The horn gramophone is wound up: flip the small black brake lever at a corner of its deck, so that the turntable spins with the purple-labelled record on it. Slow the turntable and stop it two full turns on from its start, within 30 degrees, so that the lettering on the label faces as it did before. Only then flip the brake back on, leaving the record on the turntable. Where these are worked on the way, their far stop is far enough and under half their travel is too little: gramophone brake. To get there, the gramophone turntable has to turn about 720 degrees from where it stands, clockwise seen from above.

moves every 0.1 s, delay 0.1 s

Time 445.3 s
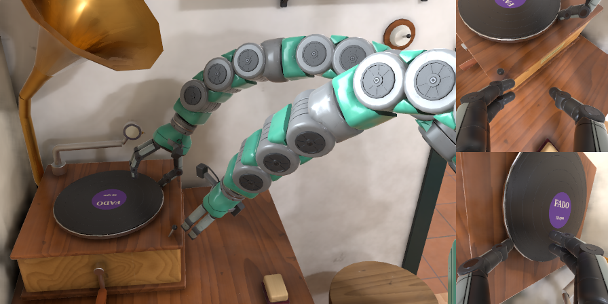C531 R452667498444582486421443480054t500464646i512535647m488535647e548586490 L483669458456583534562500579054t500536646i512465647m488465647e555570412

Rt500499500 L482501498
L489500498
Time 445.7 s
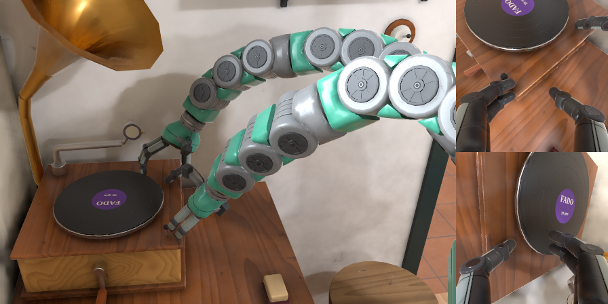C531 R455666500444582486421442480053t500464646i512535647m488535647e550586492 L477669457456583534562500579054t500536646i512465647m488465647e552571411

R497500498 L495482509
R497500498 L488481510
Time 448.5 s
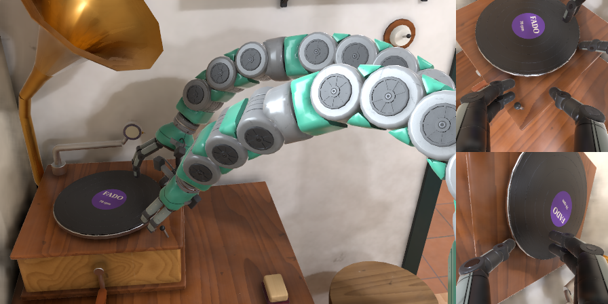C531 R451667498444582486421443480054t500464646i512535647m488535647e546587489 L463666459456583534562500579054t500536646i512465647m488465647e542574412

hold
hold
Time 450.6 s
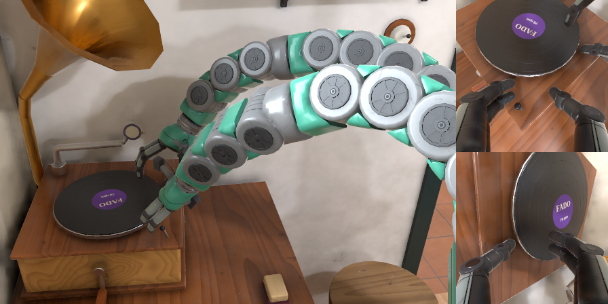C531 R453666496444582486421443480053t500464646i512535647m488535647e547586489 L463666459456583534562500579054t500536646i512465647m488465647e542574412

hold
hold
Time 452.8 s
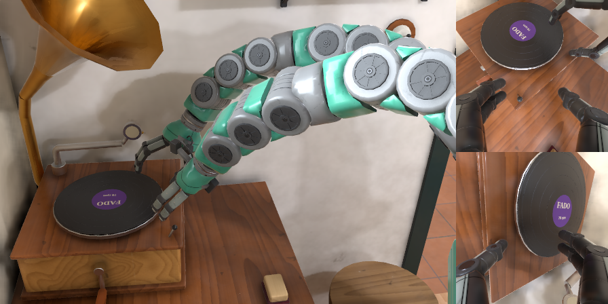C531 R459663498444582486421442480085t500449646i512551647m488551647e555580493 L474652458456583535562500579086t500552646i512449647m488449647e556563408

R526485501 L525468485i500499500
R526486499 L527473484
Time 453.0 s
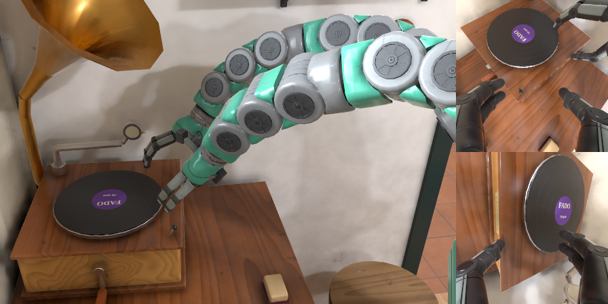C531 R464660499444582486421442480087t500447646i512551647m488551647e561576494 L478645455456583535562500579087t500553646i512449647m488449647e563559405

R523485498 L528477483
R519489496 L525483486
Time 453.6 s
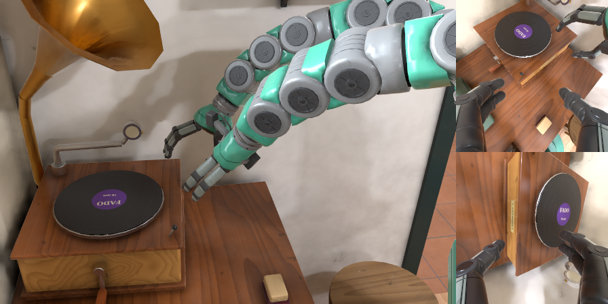C531 R475654497444582486421442480087t500447646i512552647m488552647e570570495 L491635447456583535562500579087t500553646i512448647m488449647e575552400

hold
R501500500
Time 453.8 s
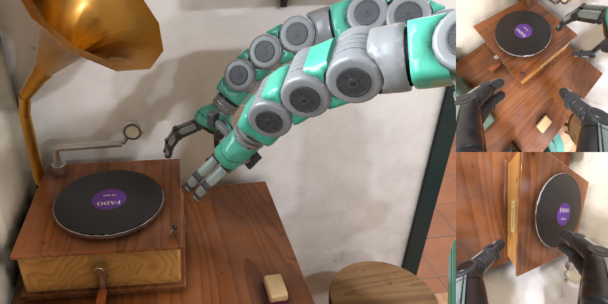C531 R475654497444582486421442480087t500447646i512552647m488552647e570570495 L491635447456583534562500579087t500553646i512448647m488449647e575552400

hold
hold
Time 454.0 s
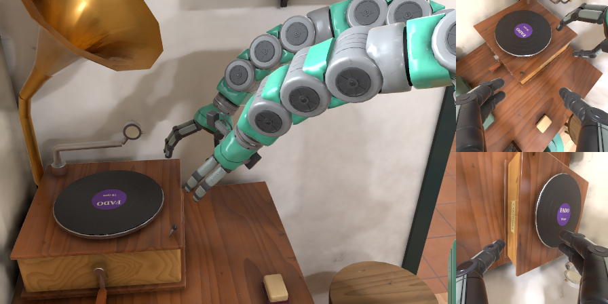C531 R475654497444582486421442480087t500447646i512552647m488552647e570570495 L491635447456583534562500579087t500553646i512448647m488449647e575552400

hold
hold
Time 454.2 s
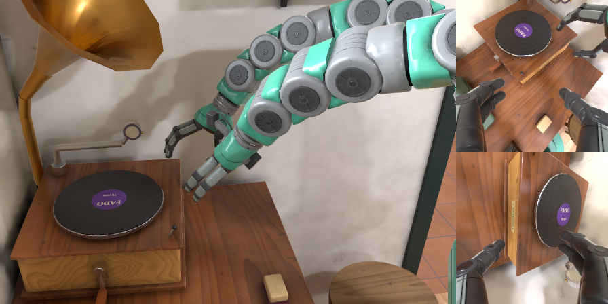C531 R475654497444582486421443480087t500447646i512552647m488552647e570570495 L491635447456583534562500579087t500553646i512448647m488449647e575552400

hold
hold
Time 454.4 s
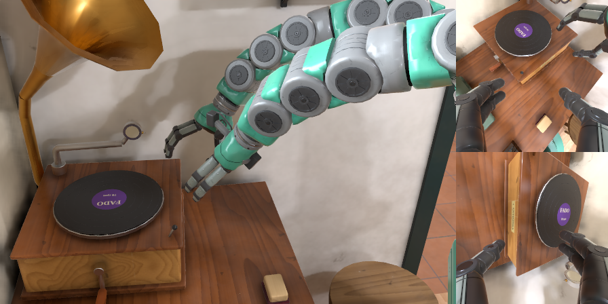C531 R475654497444582486421443480087t500447646i512552647m488552647e570570495 L491635447456583534562500579087t500553646i512448647m488449647e575552400

hold
hold
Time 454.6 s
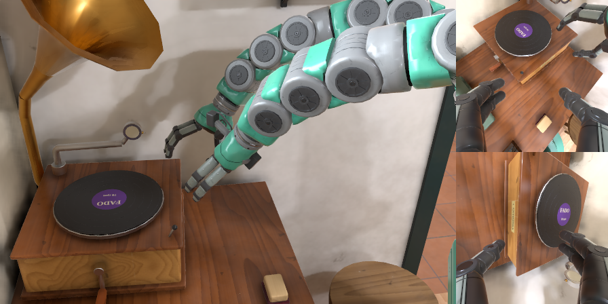C531 R475654497444582486421443480087t500447646i512552647m488552647e570570495 L491635447456583534562500579087t500553646i512448647m488449647e575552400

hold
hold
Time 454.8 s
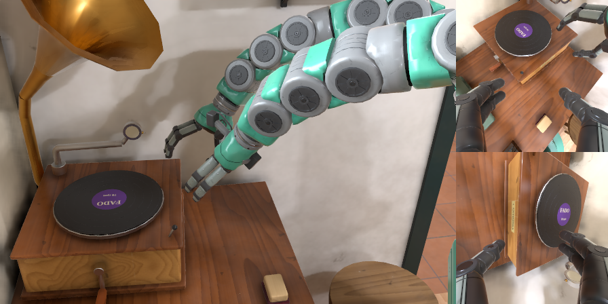C531 R475654497444582486421443480087t500447646i512552647m488552647e570570495 L491635447456583534562500579087t500553646i512448647m488449647e575552400

done
